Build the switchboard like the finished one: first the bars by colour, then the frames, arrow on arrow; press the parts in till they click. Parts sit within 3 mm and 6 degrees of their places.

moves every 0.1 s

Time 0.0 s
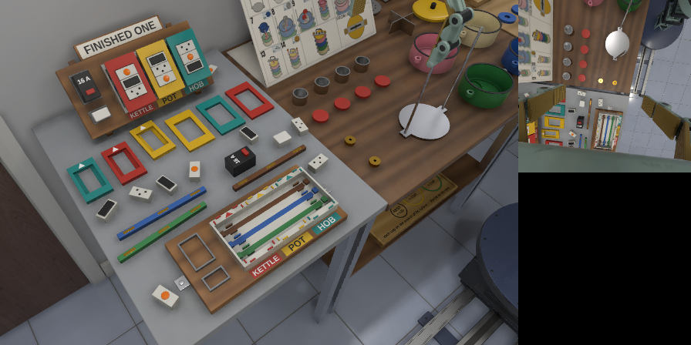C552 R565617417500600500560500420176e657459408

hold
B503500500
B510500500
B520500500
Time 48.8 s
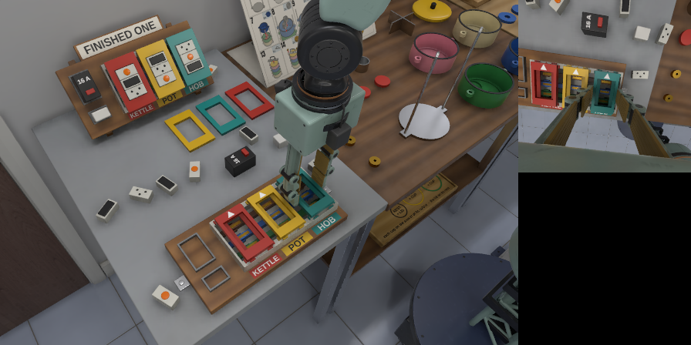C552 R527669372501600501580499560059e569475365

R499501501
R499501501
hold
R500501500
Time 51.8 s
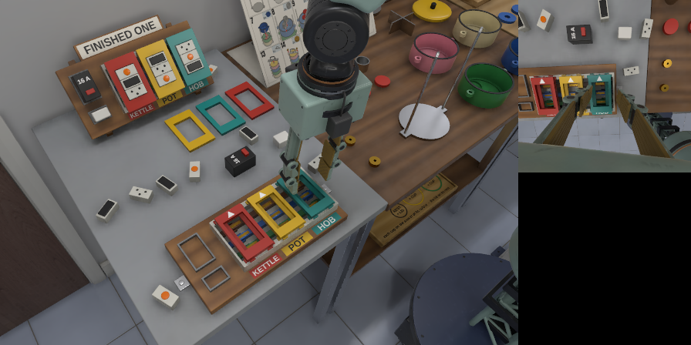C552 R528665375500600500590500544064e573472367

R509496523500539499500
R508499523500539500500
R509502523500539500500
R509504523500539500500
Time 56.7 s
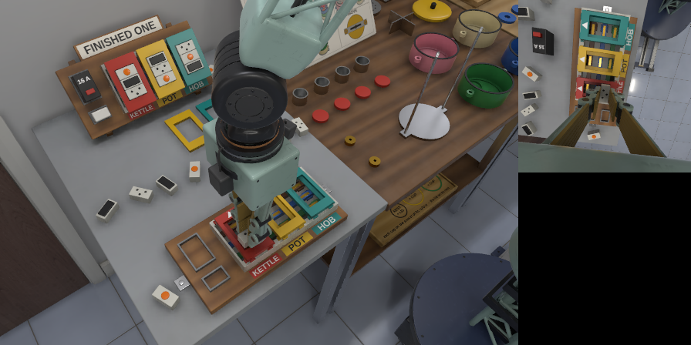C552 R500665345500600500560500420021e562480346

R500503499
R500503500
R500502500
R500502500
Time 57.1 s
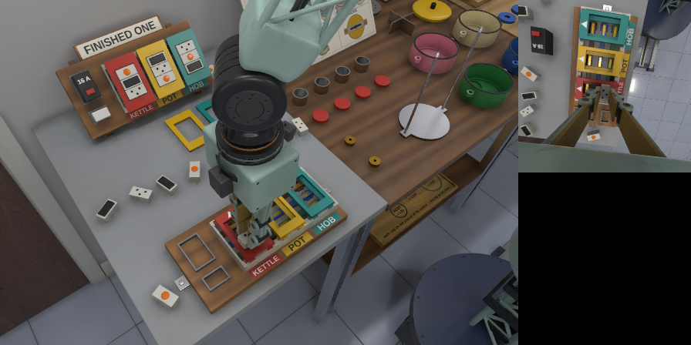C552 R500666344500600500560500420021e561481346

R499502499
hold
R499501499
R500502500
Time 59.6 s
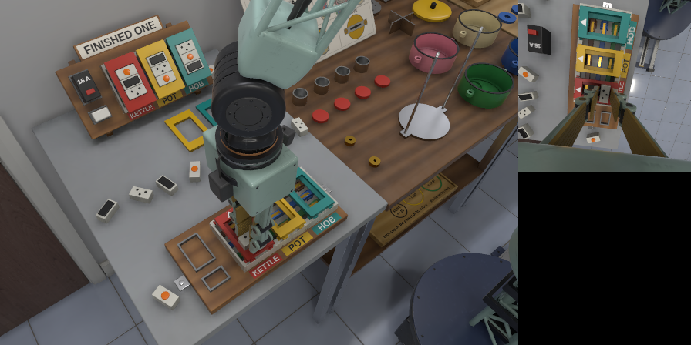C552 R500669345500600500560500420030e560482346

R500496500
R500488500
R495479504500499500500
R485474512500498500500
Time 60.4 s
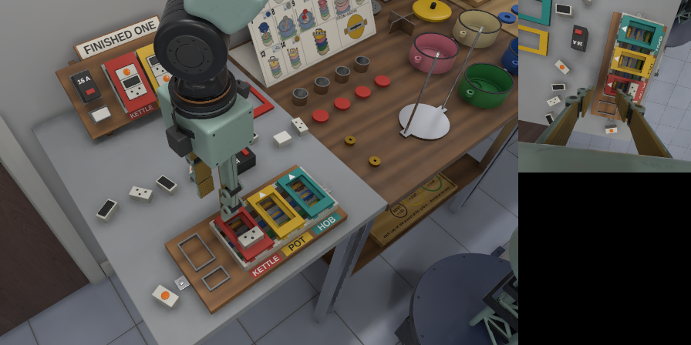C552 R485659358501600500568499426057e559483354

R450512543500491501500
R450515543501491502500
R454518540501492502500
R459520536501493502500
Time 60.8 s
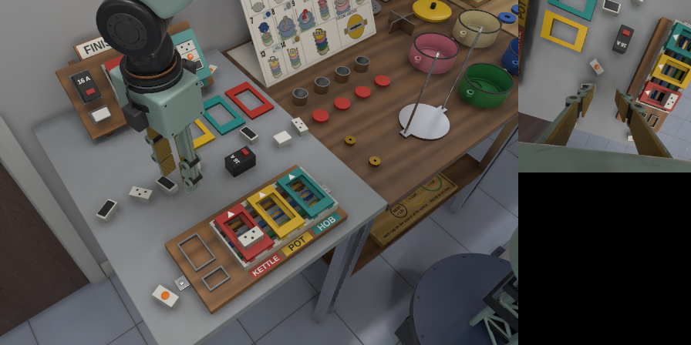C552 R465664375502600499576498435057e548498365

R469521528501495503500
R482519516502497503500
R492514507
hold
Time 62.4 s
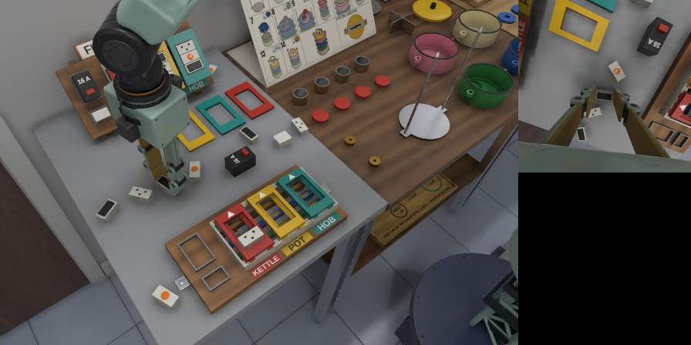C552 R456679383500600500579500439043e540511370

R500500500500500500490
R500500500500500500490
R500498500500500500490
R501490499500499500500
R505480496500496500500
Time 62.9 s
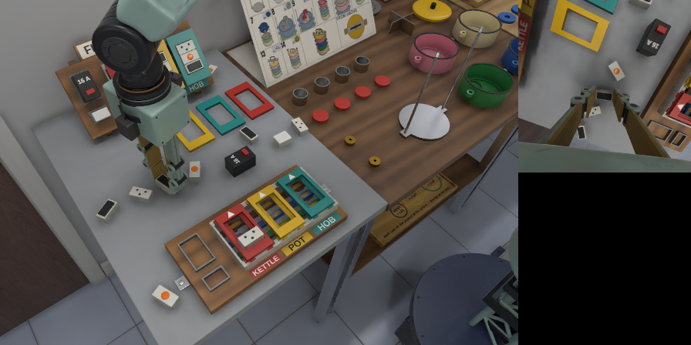C552 R456676383499600500580501440043e540510369

R517471487500485500500
R529468477500474499500
R536471470500466499500
R538478469500463498500
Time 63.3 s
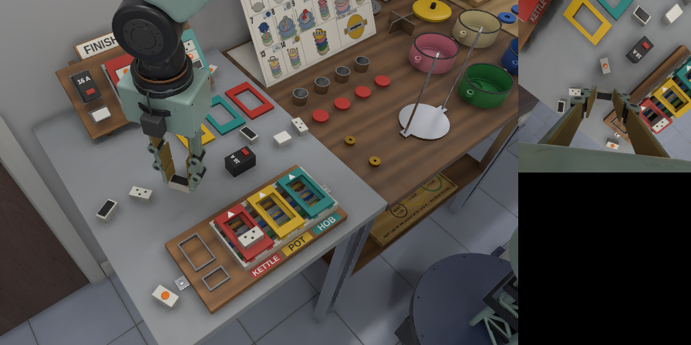C552 R468664373497600501597503475043e549495364

R539485469500462497500
R539487469500462497500
R539491468500462497500
R539494468499463497500
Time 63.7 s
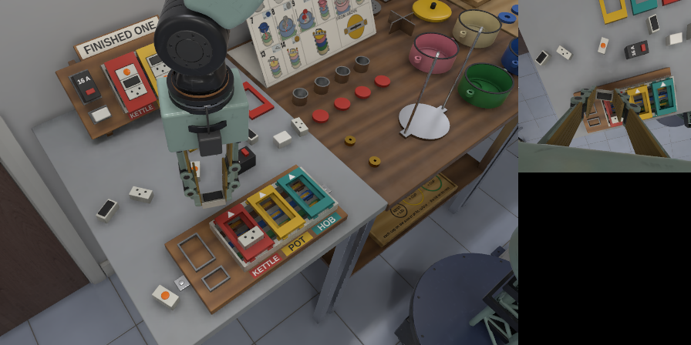C552 R484659360498600501596501529043e559484356

R536499470499466498500
R532503475499472498500
R521508483499483498500
R510511492499493498500
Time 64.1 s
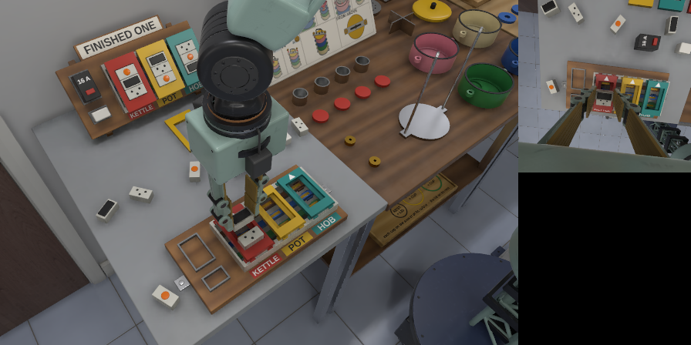C552 R496661351499600501580501559043e563478349

R503509498499498498500
hold
hold
hold
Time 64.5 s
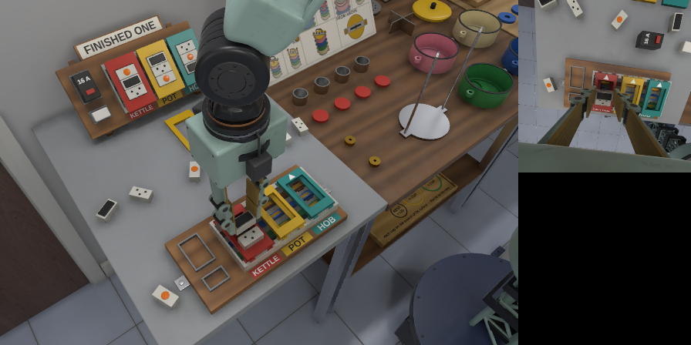C552 R496662351500600500580500560043e562480350

R501505499
R501509499
R500510499
R500507499
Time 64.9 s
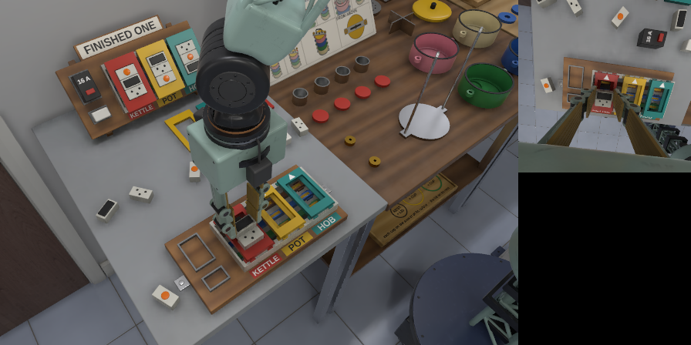C552 R496665350500600500580500560043e560482349

R500505500
R500503500
R500501500
R499501499
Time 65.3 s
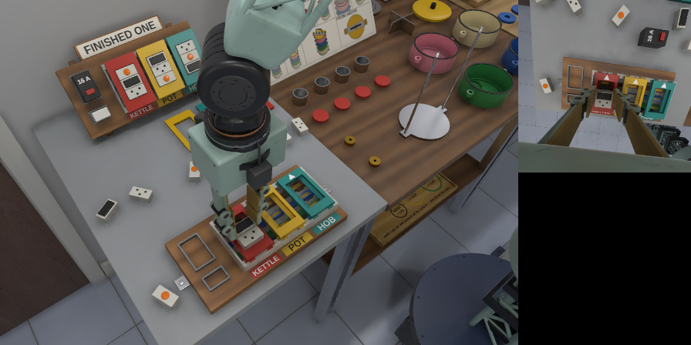C552 R496666350500600500580500560043e560482349

R499501499
R499501499
R500502500500500501500
R500503500
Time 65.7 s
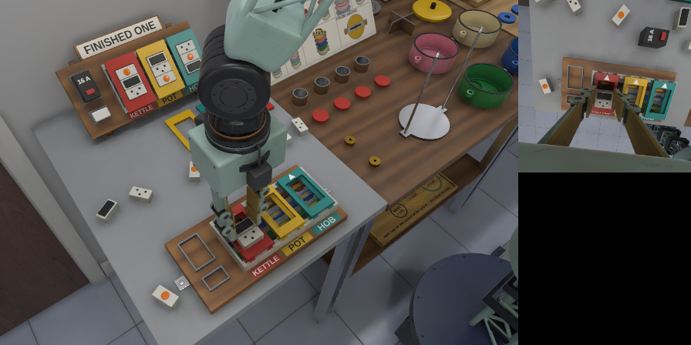C552 R496667350500600500580500560043e559483349

R500503500
R500501500
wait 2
R500505500
R500509500
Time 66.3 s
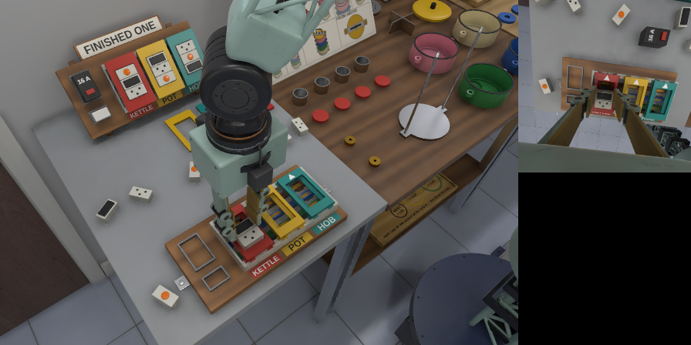C552 R496668350499600500580500560043e559483349

R500512500
R500516500
hold
hold
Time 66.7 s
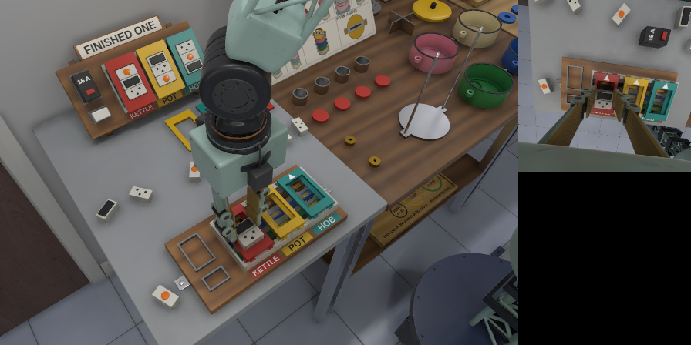C552 R496668350500600500580500560043e558483350

R500509500
R500504500
R500503499
hold
hold
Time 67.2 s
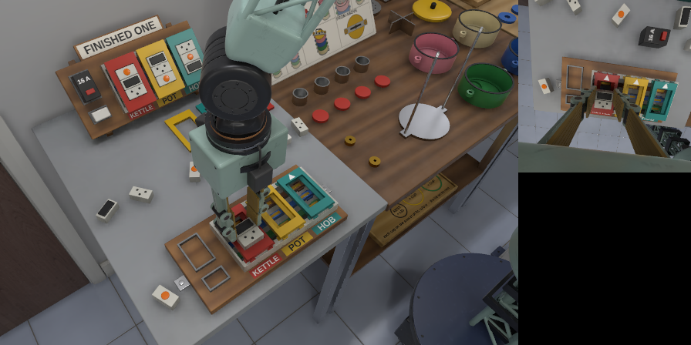C552 R496668350500600500580500560043e559483349

R500500500
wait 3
R500500500500500500510
R500500500500500500509
hold
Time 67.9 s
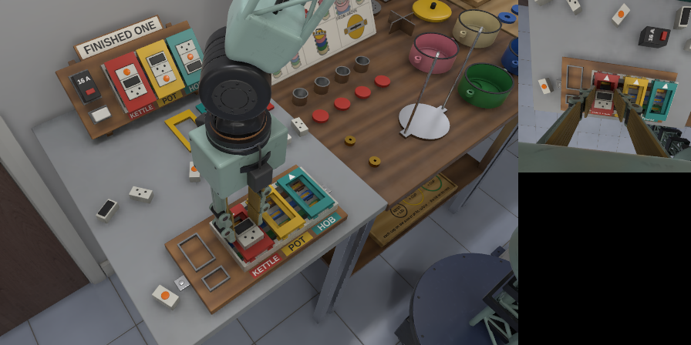C552 R496668350500600500580500560048e559483349

hold
R500498500
R500491500
R497484497500502500500
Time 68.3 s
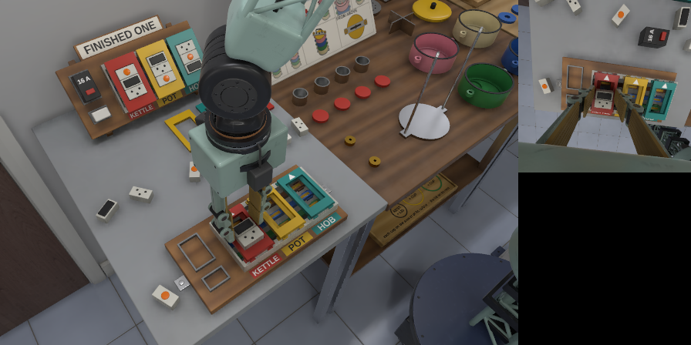C552 R496666350500600500580500560052e560482349

R491477492500508500500
R483479485500517500500
R475488478500527500500
R469500472500534499504
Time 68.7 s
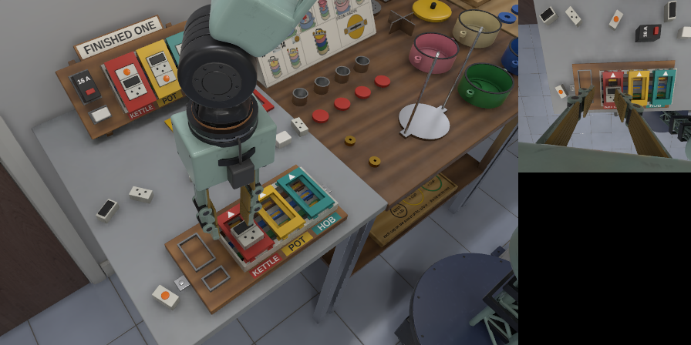C552 R491659346499600500589501545052e562480346

R466508469500537499500
R465511469500538500500
R464513469500538502500
R465517470500537502500
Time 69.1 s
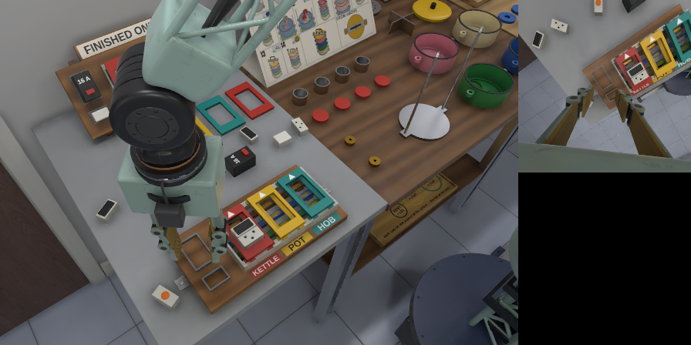C552 R475662332501600501599499486056e553490338

R469520471499533502500
R473521476499527502500
R483519485499516502500
R491516493
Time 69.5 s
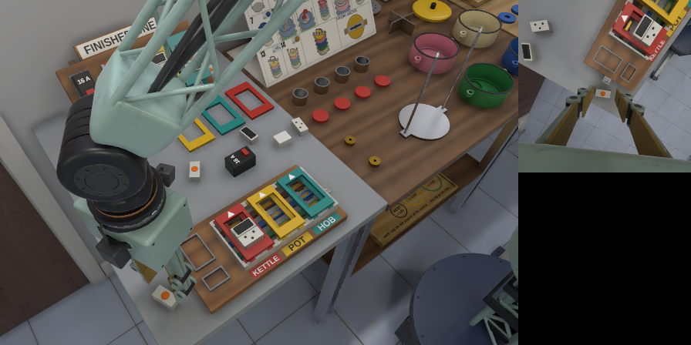C552 R464670322502600501586499449056e545501331

hold
hold
hold
R500500500
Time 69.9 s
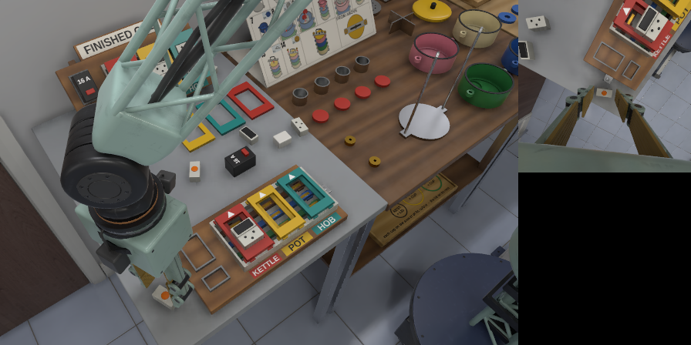C552 R464672322500600500586500449056e544502331

R500503500
R500510500500501500500
R500515501
R500516500
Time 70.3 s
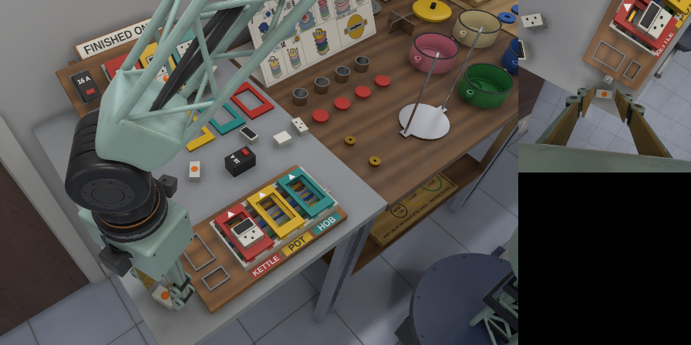C552 R463676322500600500586500448056e543505331

R501511500
R500506500500500501500
R500502500500500501460
R500500500500500500460
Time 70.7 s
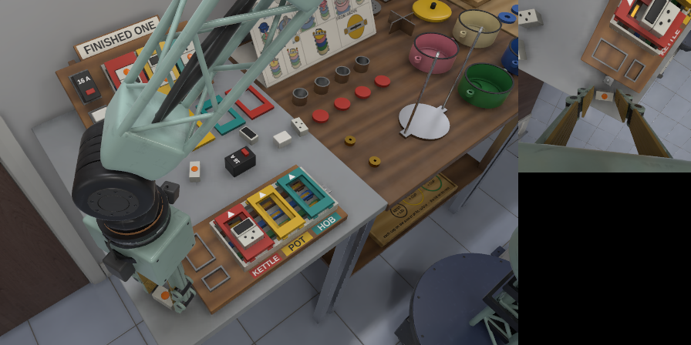C552 R463679322500600500586500448056e542506331

R500500500500500500460
R500501500500500500460
R500500500500500500490
R500500500500500500490
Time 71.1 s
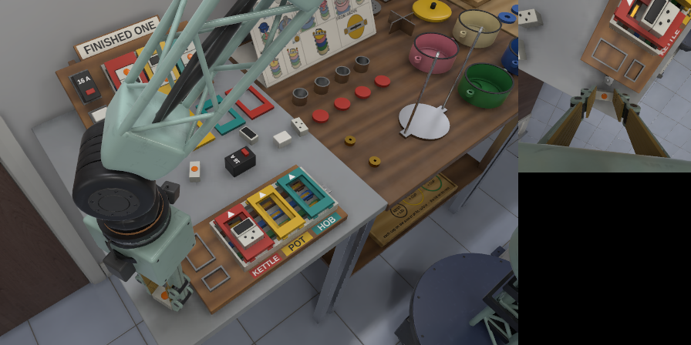C552 R464679322500600500586500448043e542506331

R500497500500500500490
R501488501
R505479506500495500500
R514470516500484500500
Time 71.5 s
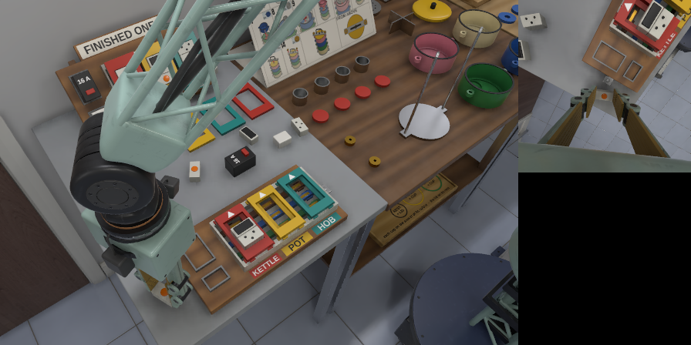C552 R464676322500600500586500449043e544503332

R522468526500474500500
R527472531500468499500
R527479532500466498500
R527485532501466497500
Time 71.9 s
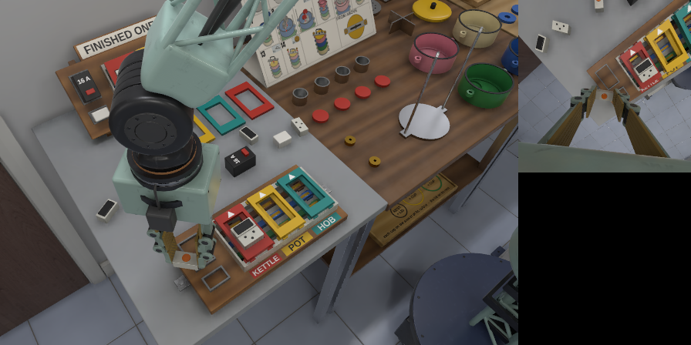C552 R475663334498600499600502492043e554489340

R527488533501466498500
R528492533501465498500
R528495533501466498500
R525500530501470499500
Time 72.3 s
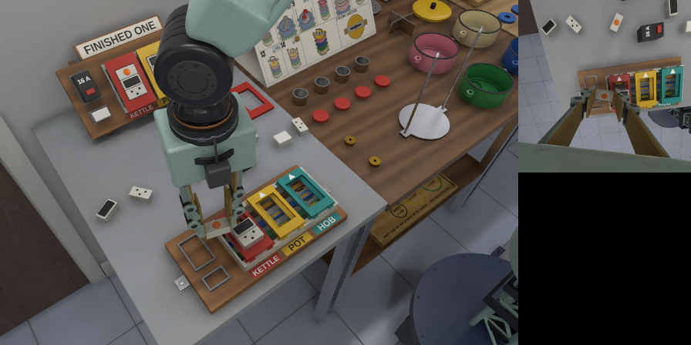C552 R486659348499600499591501541043e560482348

R521504525501477499500
R513509515501487499500
R506510507
hold
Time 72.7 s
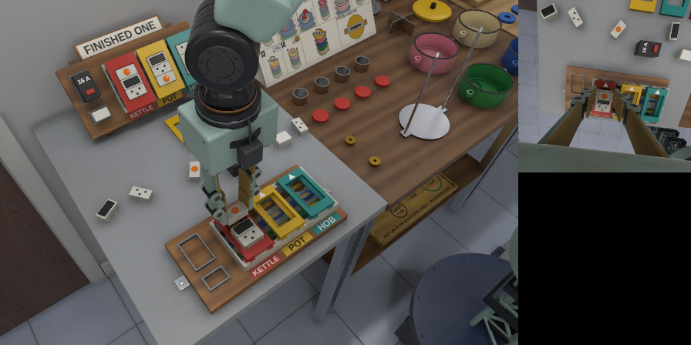C552 R492662355499600499580501560043e561481353

R500502500501500499500
hold
hold
R501505500
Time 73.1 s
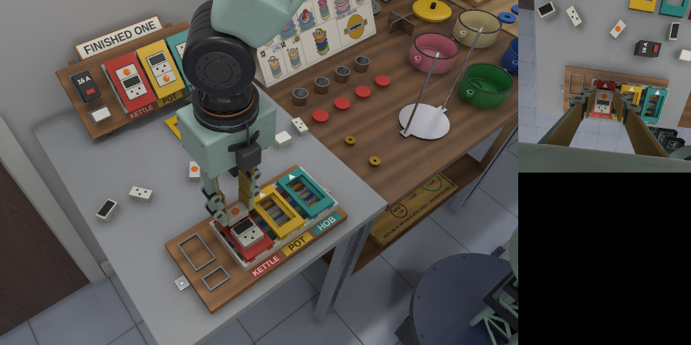C552 R492662355500600500580500560043e560482352

R501509500500500501500
R500511500
R500507499
R500504499
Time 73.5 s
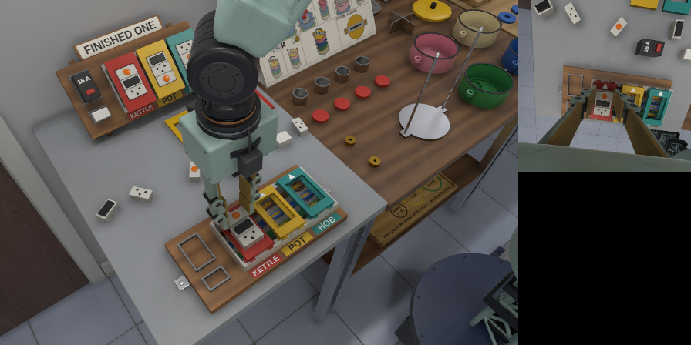C552 R493666355500600500580500560043e559483352

R500502500
R500501500
R499501499
R499501499
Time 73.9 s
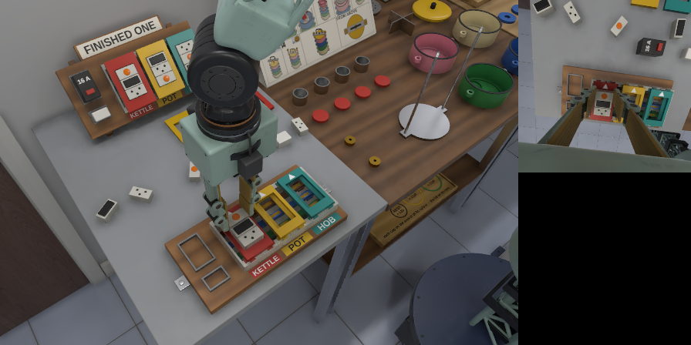C552 R493667355500600500580500560043e558484352

R499501499
R499503500
R500504501
hold
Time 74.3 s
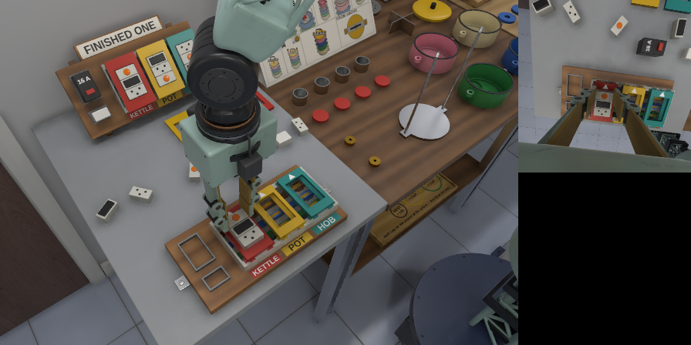C552 R492668355500600500580500560043e558484352

hold
hold
hold
R500505500
R500509500
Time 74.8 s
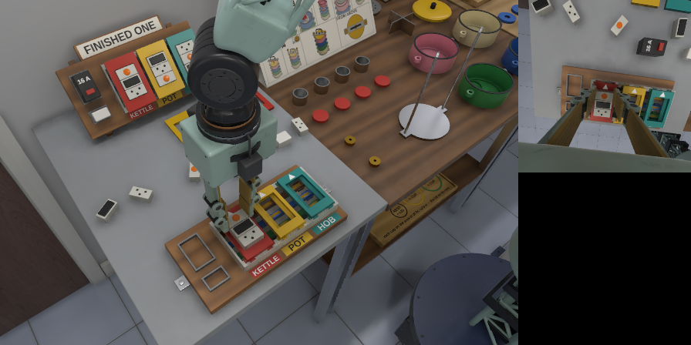C552 R492668355500600500580500560043e558485352

R500513500
R500516500
hold
hold
R500509500
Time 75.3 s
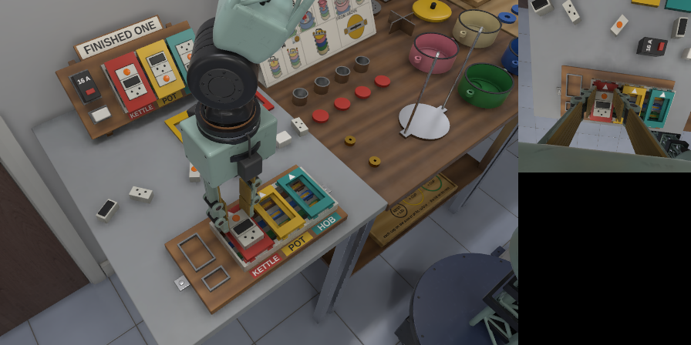C552 R493668355500600500580500560043e557485353

R500504500
R500503500
hold
hold
R500500500
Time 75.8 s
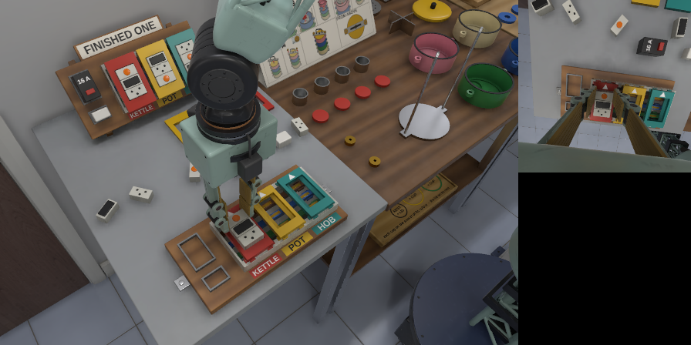C552 R493668355500600500580500560043e557485352

hold
hold
hold
R500500500500500500510
R500500500500500500509
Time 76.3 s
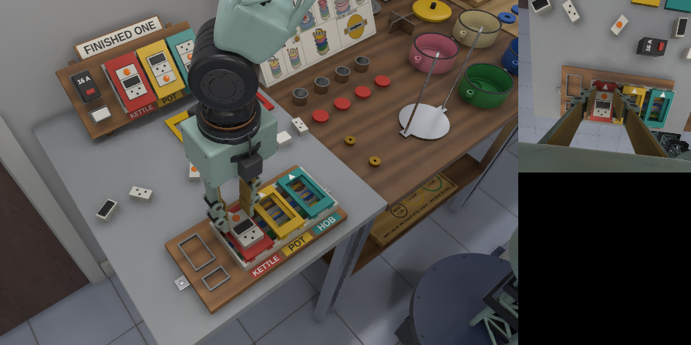C552 R493668355500600500580500560043e558485352

hold
hold
R500498500
R500492500
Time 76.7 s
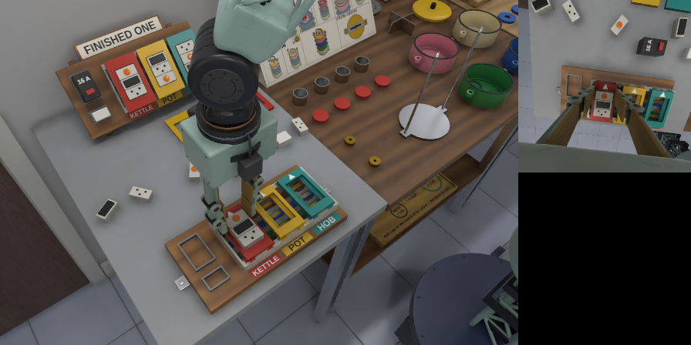C552 R493668355500600500580500560052e558484352

R500484504500502500500
R501477513500508500500
R502477526500516500500
R503487542500527500500
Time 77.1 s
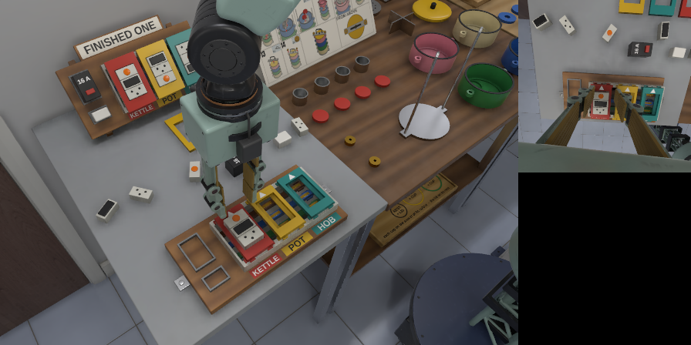C552 R493659360499600500586501550052e563479355

R504498553500536499500
R505505558500540499500
R505507557500540500500
R504509557501540500500
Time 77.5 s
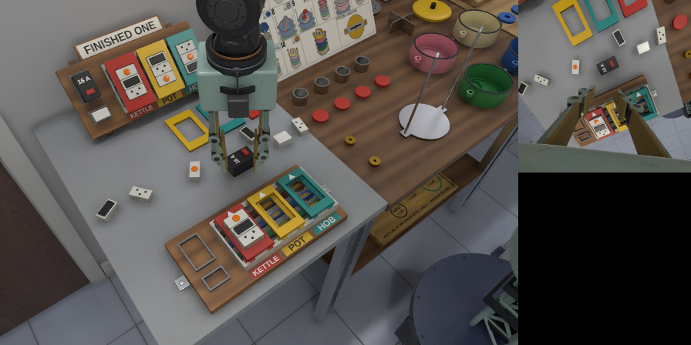C552 R495660383500600499600500498052e564480370

R504511557501540500500
R504513557501539500500
R505515556502537500500
R504517551502532500500
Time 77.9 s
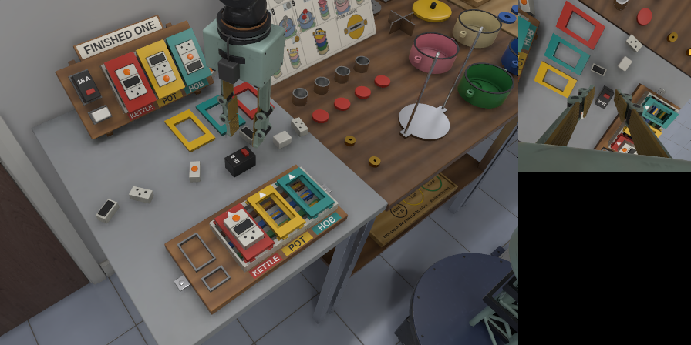C552 R497665407500600498583499444052e563485386

R503518540502524500500
R502517524502513500500
R501513510
R500507502502500500500
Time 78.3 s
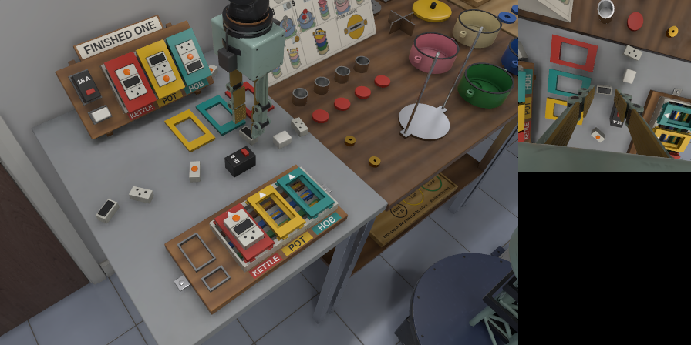C552 R498672418500600499567499426052e561491394

hold
hold
hold
R500508500500499500500
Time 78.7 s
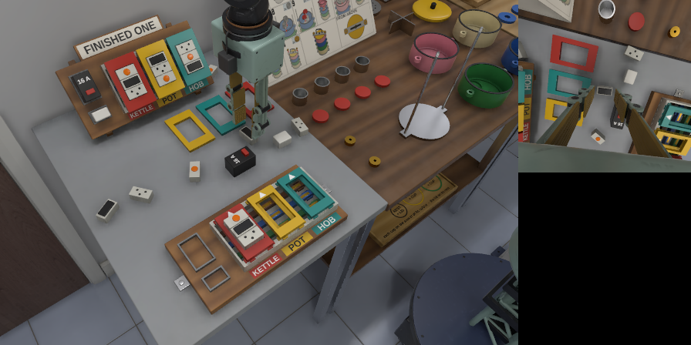C552 R498672418500600500568500426052e561491394

R500515500
R500517501500499500500
R500512500
R500506500
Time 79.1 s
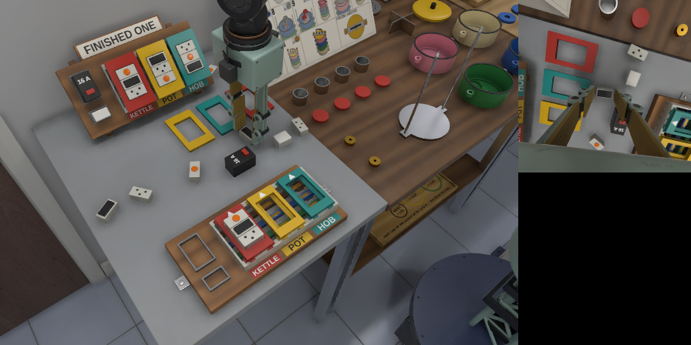C552 R498678419500600500569500427052e558495395

R500503500500500500460
R500500500500500500460
R500500500500500500460
R500500500500500500460
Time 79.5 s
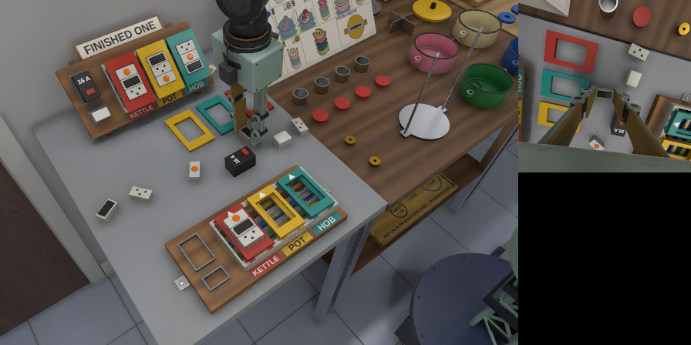C552 R498679418500600500569500427043e558495395

R500500500500500500490
R500500500500500500490
R500498499500500500490
R502488497500498500500
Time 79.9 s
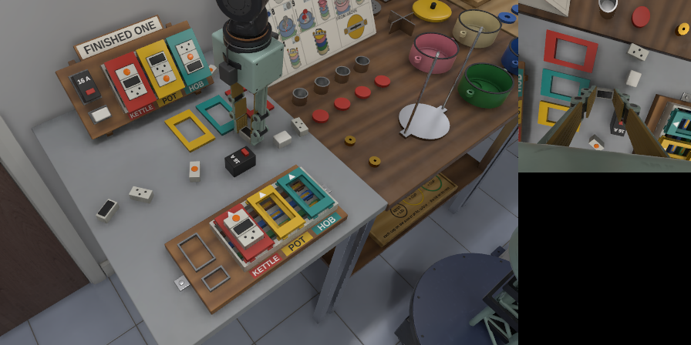C552 R498678418500600500569500427043e558495395

R505478492501494500500
R515471478500482500500
R524472463500469500500
R529476454500462499500
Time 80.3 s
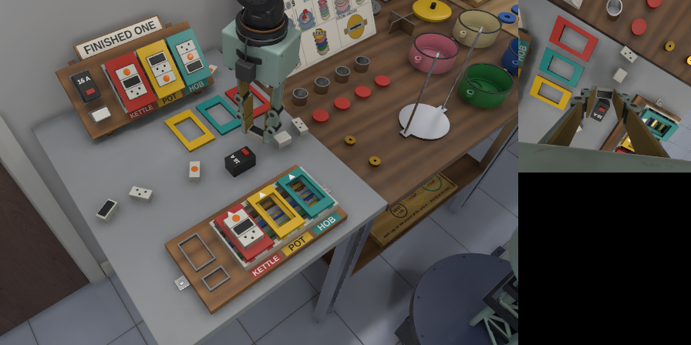C552 R505667407498600501588502453043e565484388

R531482452500460498500
R531489453499459497500
R531491452498459498500
R531494452498459498500
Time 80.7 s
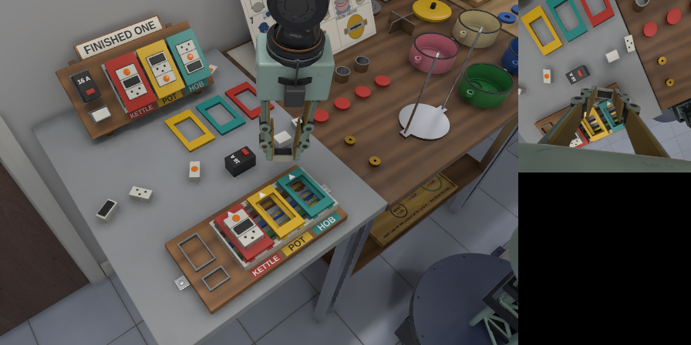C552 R518662387498600501599502510043e572474375

R531497452499459498500
R529501455499463498500
R527506460499469498500
R518510473498480498500
